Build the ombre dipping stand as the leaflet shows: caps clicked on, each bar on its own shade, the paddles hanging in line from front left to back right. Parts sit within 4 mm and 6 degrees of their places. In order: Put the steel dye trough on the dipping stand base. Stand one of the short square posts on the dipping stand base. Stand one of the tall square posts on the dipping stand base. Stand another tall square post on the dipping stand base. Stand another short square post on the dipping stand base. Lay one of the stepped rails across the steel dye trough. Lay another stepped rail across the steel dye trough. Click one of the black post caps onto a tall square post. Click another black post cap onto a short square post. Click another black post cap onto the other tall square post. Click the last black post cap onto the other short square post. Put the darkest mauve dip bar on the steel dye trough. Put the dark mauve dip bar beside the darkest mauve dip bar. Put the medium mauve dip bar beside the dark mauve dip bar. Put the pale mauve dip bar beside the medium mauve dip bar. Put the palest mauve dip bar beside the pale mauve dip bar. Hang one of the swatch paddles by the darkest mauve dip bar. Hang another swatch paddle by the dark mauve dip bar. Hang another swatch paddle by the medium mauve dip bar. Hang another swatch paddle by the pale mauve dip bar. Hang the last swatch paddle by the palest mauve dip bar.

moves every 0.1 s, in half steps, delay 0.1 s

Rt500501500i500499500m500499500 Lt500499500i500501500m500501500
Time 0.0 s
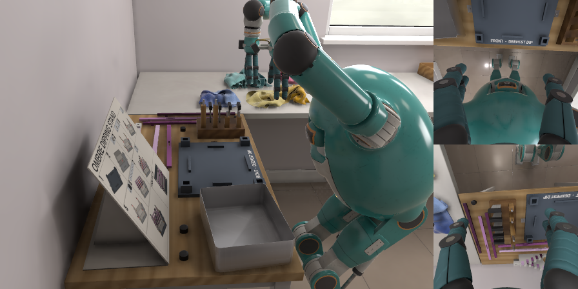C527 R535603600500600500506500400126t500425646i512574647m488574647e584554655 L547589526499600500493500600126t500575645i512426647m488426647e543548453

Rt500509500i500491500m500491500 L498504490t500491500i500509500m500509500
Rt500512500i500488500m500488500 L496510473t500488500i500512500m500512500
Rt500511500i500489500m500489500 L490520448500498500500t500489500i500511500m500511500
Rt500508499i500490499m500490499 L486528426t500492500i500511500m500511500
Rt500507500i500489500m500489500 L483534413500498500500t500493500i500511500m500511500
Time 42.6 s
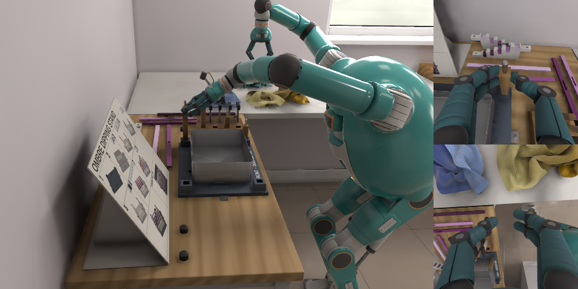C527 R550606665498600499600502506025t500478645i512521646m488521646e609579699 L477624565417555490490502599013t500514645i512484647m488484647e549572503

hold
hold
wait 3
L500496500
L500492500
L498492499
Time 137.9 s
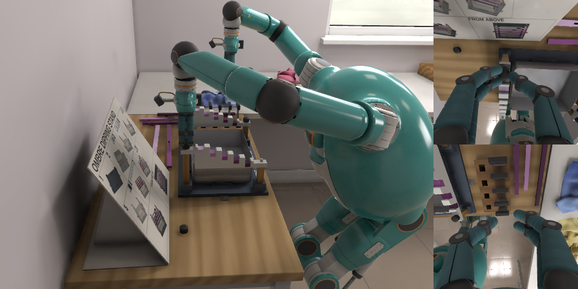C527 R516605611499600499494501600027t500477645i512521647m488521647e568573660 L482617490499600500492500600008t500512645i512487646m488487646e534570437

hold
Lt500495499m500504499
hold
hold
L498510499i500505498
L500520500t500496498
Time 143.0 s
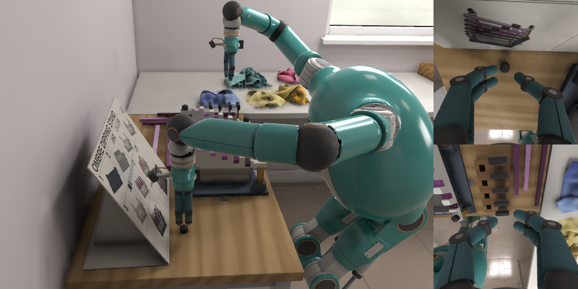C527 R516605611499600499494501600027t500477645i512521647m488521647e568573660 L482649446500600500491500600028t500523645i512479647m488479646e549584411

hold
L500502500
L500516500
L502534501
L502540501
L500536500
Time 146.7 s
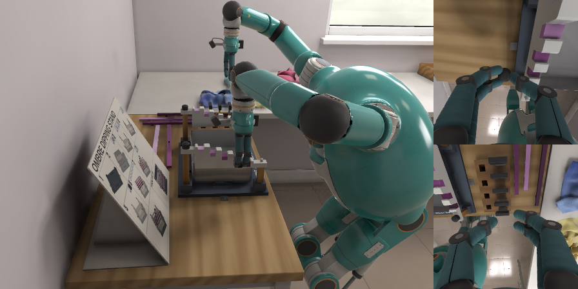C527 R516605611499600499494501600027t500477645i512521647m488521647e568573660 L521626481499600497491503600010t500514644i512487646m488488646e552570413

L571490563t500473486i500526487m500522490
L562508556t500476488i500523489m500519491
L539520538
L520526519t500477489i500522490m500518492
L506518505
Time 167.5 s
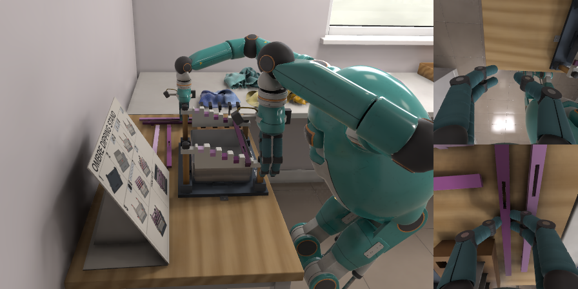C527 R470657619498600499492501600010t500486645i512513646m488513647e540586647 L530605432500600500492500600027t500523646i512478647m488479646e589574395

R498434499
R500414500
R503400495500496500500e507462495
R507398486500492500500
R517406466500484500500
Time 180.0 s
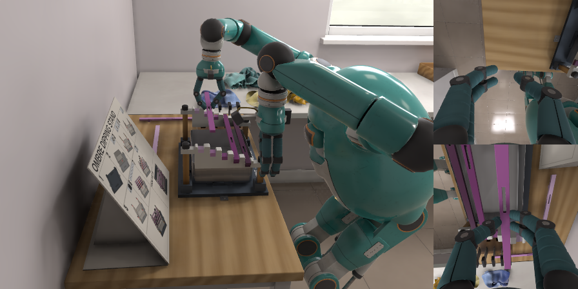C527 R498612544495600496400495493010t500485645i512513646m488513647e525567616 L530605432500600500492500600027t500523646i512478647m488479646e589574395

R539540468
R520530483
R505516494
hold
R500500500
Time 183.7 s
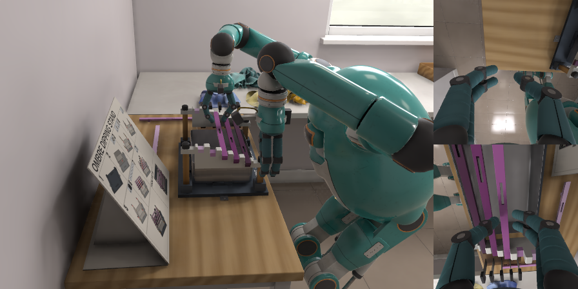C527 R504618541496600494400495497022t500480645i512519647m488519647e523570615 L530605432500600500492500600027t500523646i512478647m488479646e589574395

R466476581500540496500
R459494594502546496500e531500558
R459500594501546498500e533500555
R459504594501546498500e532506552
R460508592501548498500e528510546
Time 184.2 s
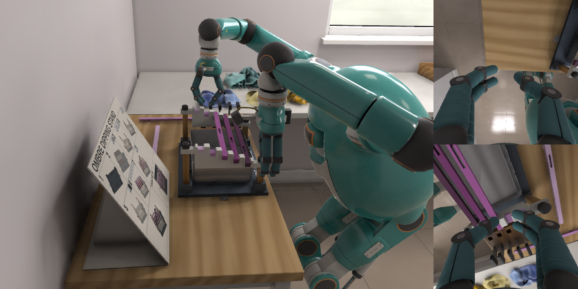C527 R494614564497600495407499536022t500480645i512519647m488519647e531568629 L530605432500600500492500600027t500523646i512478647m488479646e589574395

R460514592501548498500e527512540
R461520590501544498500t500498500i500502500m500501500e524516537
R459530589503544499500e520516530
R461536586503544499500e520516528
R465544583501542498500e515518523
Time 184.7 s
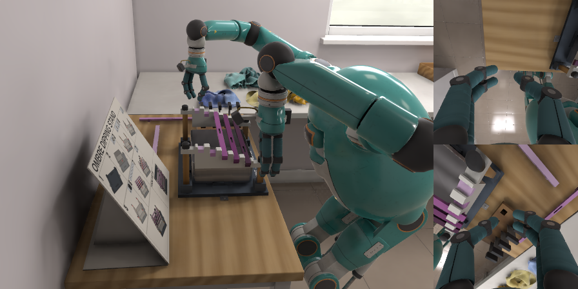C527 R483619589497600497431500572024t500479645i512520647m488520647e538572640 L530605432500600500492500600027t500523646i512478647m488479646e589574395

R467550579500540500500
R466556577502538501500
R466556577503538499500
R467556579501540498500
R466556577500538500500
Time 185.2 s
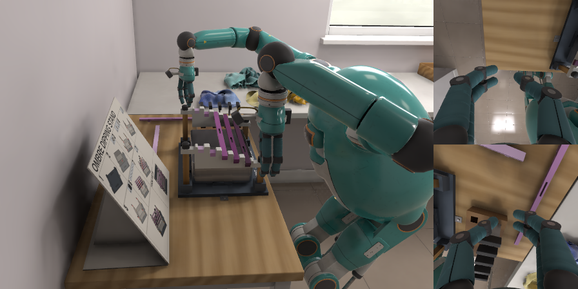C527 R473634611498600498463501593025t500478645i512521647m488520647e541578645 L530605432500600500492500600027t500523646i512478647m488479646e589574395

R468552571502536501500
R472548564503532499500
R478538547502524501500
R488526528502514501500
R495514513
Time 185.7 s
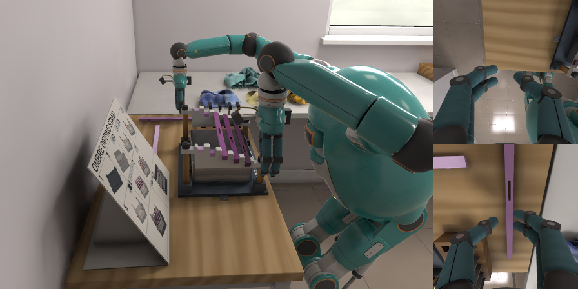C527 R466646628498600499491501600025t500478645i512521647m488520647e540584646 L530605433500600500492500600027t500523646i512478647m488479646e589574395

R498504504500502500500
hold
hold
R500520500e501496498
R500540500e500506500
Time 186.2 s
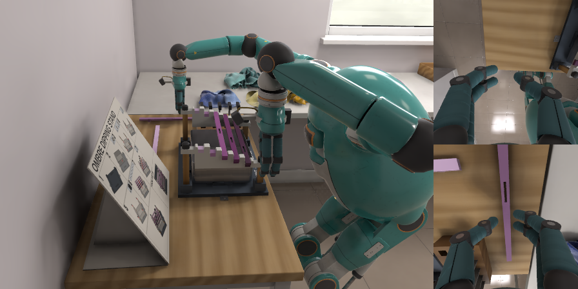C527 R465648629498600499493501600025t500478645i512521647m488520647e539585646 L530605432500600500492500600027t500523646i512478647m488479646e589574395

R500544500
R499540502
R500524500
R500508500
hold
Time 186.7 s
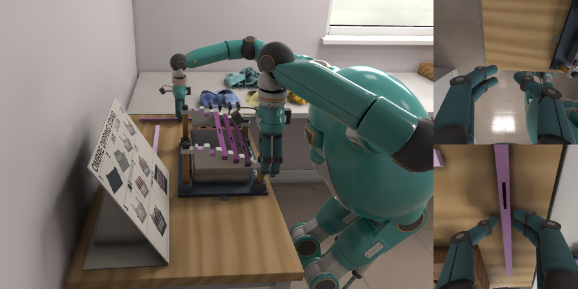C527 R465657629498600499493501600025t500478645i512521647m488520647e538588645 L530605432500600500492500600027t500523646i512478647m488479646e589574395

Rt500504500i500496500m500495500
Rt500510500i500490500m500494500
Rt500507500i500495500m500494499
Rt500505500i500495500m500494500
Rt500502499i500497499m500497499
Rt500509496i500492497m500493497
Rt500515493i500488495m500489495
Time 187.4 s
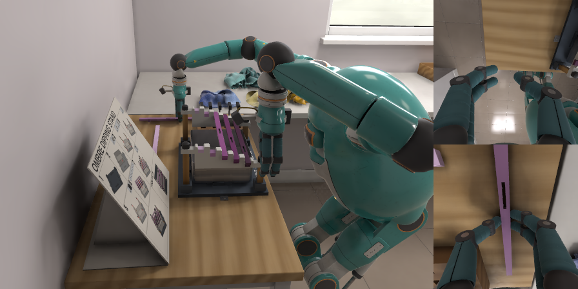C527 R465657629498600499493501600013t500484646i512515647m488515647e538588645 L530605432500600500492500600027t500523646i512478647m488479646e589574395

Rt500516493i500488495m500488495
Ri500488495
hold
hold
R500482500
R500460500
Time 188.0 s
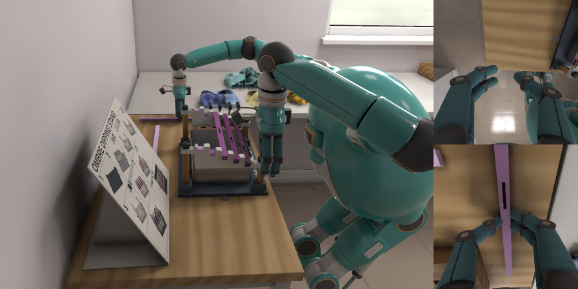C527 R465657629498600499493501600010t500486645i512514646m488514646e538588645 L530605432500600500492500600027t500523646i512478647m488479646e589574395

R500432500
R502412496
R505402487500506500500
R510402471500514500500
R514412449500524500500
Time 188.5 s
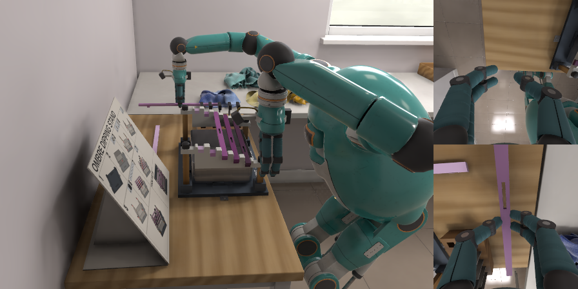C527 R466638628498600499495501600010t500486645i512514646m488514646e540582645 L530605433500600500492500600027t500523646i512478647m488479646e589574395

R520426429500532500500e498464486
R525438419501536498500e496466482
R528448413501538498500e492474480
R529460407501542498500e489476477
R529466403500544500500
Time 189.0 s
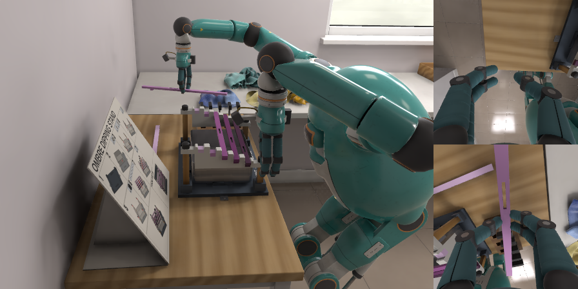C527 R472619609498600499524501597010t500486645i512514646m488514646e539573641 L530606432500600500492500600027t500523646i512478647m488479646e589574395

R530474401498544499500
R530484401499546497500
R531488399499546497500
R531492399500546500500e480478456
R531494399500546500500e480476452
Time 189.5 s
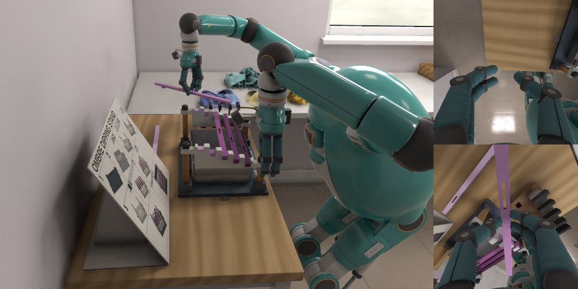C527 R481612581500600499562501579010t500486645i512514646m488514646e534568632 L530605432500600500492500600027t500523646i512478647m488479646e589574395

R532494397500548500500e478478446
R532496397498548499500e478478442
R531500399499546497500
R531504399501546498500
R531508399500546500500
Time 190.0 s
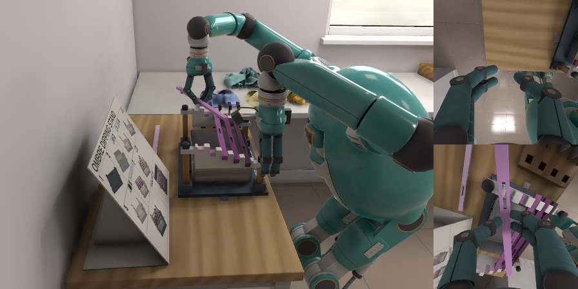C527 R489611553501600499589500545010t500486645i512514646m488514646e528561617 L530605432500600500492500600027t500523646i512478647m488479646e589574395

R530512405500544500500
R527518415500540500500
R518524442500528500500
R509524469498514499500
R503516490498506499500
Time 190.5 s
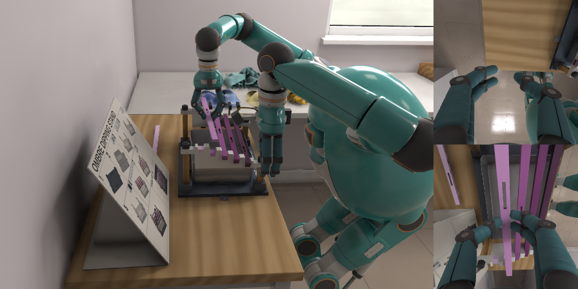C527 R497615529501600499600499509010t500486645i512514646m488514646e524559599 L530605432500600500492500600027t500523646i512478647m488479646e589574395

R501506498
hold
hold
R499502502
R501506503e503496504
R501508503
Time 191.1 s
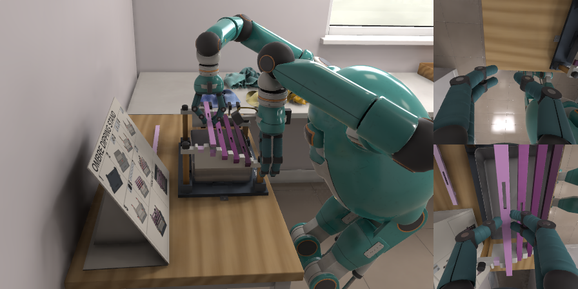C527 R497618528501600498600499507010t500486645i512514646m488514646e523560599 L530605432500600500492500600027t500523646i512478647m488479646e589574395

R500510500
R500512500
R500510500
R500510500
R500510500
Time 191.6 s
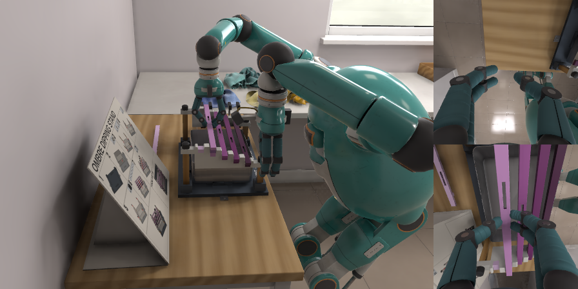C527 R497620528501600498600499507010t500486645i512514646m488514646e523561599 L530605432500600500492500600027t500523646i512478647m488479646e589574395

R500510500
R500510500
R500512500
R500512500
R500508500
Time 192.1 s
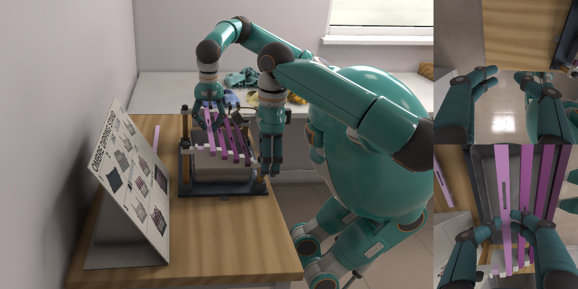C527 R497623528501600498600499506010t500486645i512514646m488514646e522562599 L530605432500600500492500600027t500523646i512478647m488479646e589574395

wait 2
Rt500508497i500494498m500494498
Rt500501500i500500501m500500501
Rt500498500i500502500m500502500
Rt500497500i500503500m500503500
Rt500497499i500503499m500503499
Rt500498500
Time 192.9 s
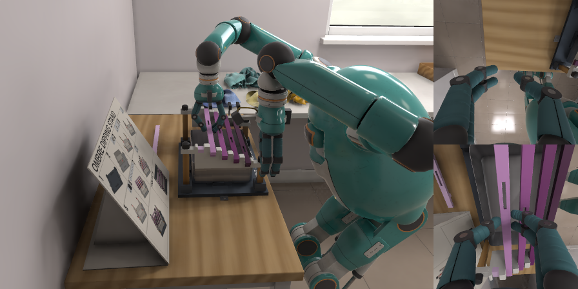C527 R497624528501600498600499507016t500483645i512516647m488516647e522562599 L530605432500600500492500600027t500523646i512478647m488479646e589574395

Rt500498500i500502500m500502500
hold
Rt500498500
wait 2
R500482500
R496466504
R477456515
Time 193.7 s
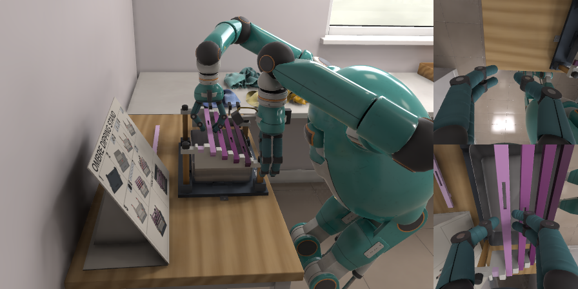C527 R497623528501600498600499507021t500480645i512518646m488518646e522562599 L530605432500600500492500600027t500523646i512478647m488479646e589574395

R456460525
R437492536499500502500
R426530544
R423552546
R424556544t500498500i500502500m500502500
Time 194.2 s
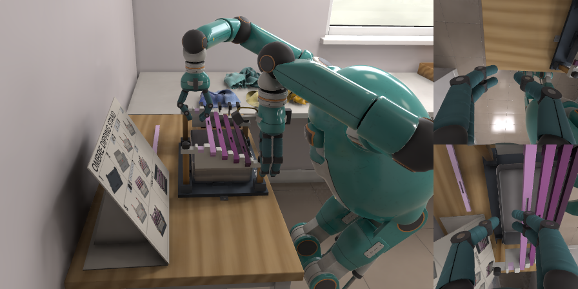C527 R484619536501600498600500507021t500480645i512518646m488518646e522564601 L530605432500600500492500600027t500523646i512478647m488479646e589574395

R426558541501500503500
R427560542e487536495
R427562542e488538492
R428560540
R433558540501500503500
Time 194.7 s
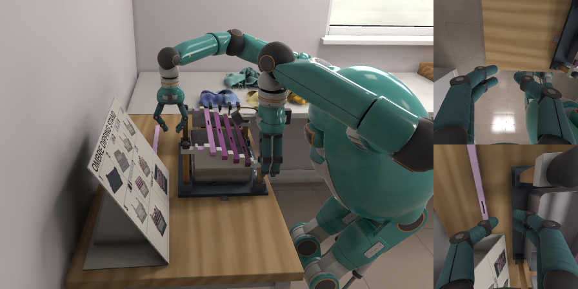C527 R463635548500600498600500507025t500478645i512520646m488520647e518575600 L530605432500600500492500600027t500523646i512478647m488479646e589574395

R437552536
R453538526
R471524517499500502500
R487510509
R496504503
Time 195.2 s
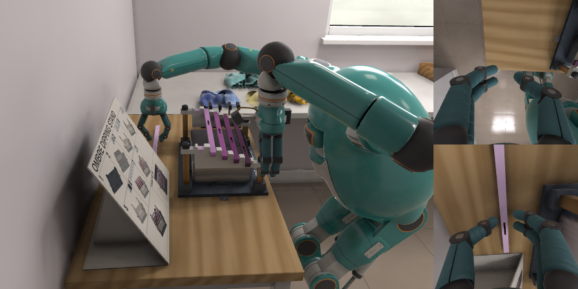C527 R449647557499600498600502507025t500478645i512520646m488520647e514585595 L530605432500600500492500600027t500523646i512478647m488479646e589574395

hold
hold
hold
R498520499
R498540499502500501500
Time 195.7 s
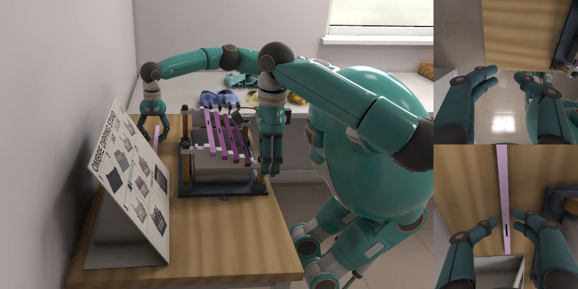C527 R448647557498600498600502507025t500478645i512520646m488520647e514586595 L530605432500600500492500600027t500523646i512478647m488479646e589574395

R499546497
R501538498
R500524500
hold
hold
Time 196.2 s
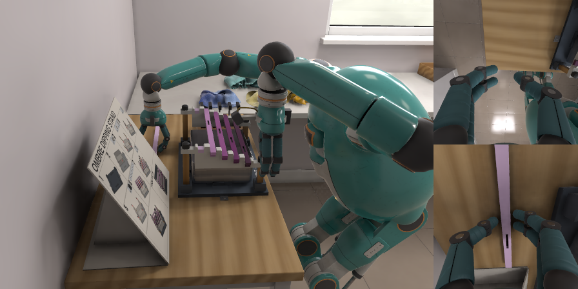C527 R448657557498600499600502507025t500478645i512520646m488520647e514591594 L530605432500600500492500600027t500523646i512478647m488479646e589574395

Rt500503500i500496500m500496500
Rt500510500i500490500m500495500
Ri500495500
Rt500504500i500495500m500495500
Rt500498500i500499500m500495500
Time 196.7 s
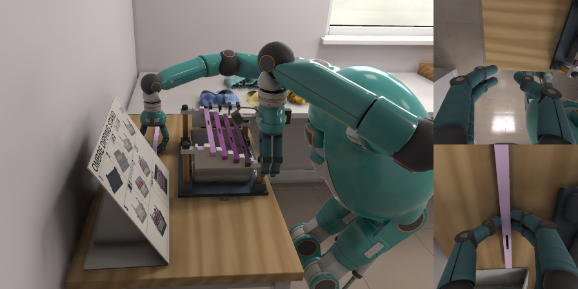C527 R448657557498600499600502507013t500485646i512515647m488516647e513591594 L530605432500600500492500600027t500523646i512478647m488479646e589574395

Rt500503499i500497499m500498499
Rt500511496i500493497m500495498
Rt500517493i500489495m500492496
Rt500517493i500487495m500490496
Rm500489495
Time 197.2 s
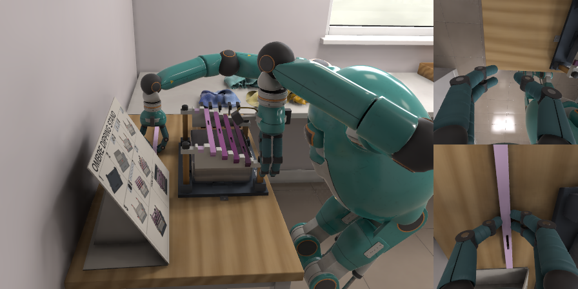C527 R448657557498600499600502507011t500486645i512514647m488515646e513591594 L530605432500600500492500600027t500523646i512478647m488479646e589574395

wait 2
R502482501
R504462502500496500500
R507438504500488500500
R514418507500478500500
R523406512500466500500
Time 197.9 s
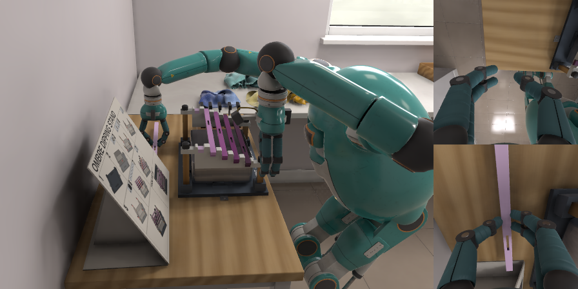C527 R449649557498600499599502511010t500487645i512514647m488515646e514586596 L530605432500600500492500600027t500523646i512478647m488479646e589574395

R531404514500456500500
R533404514500452500500
R532404516500450500500
R535406515500446500500
R538410513500440500500e524452523
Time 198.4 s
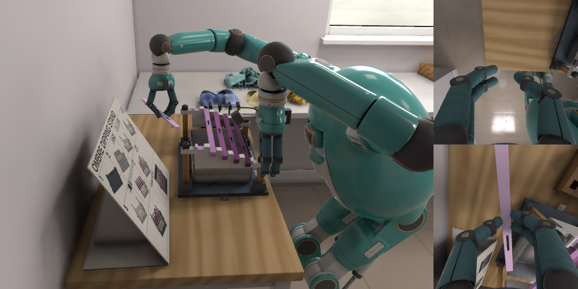C527 R457623561497600498587503549010t500487645i512514647m488515646e519573605 L530605432500600500492500600027t500523646i512478647m488479646e589574395

R542426510500432500500
R544444506500426500500
R539470502500422500500
R538492497500422500500
R538506492500424500500
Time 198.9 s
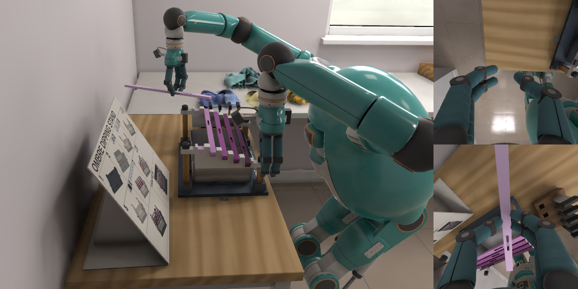C527 R468605563496600497538504592010t500487645i512514647m488515646e525564613 L530605432500600500492500600027t500523646i512478647m488479646e589574395

R536508487502422501500
R534508481502422501500
R531508478499422502500e503502508
R529510474499422502500
R529508470502424501500
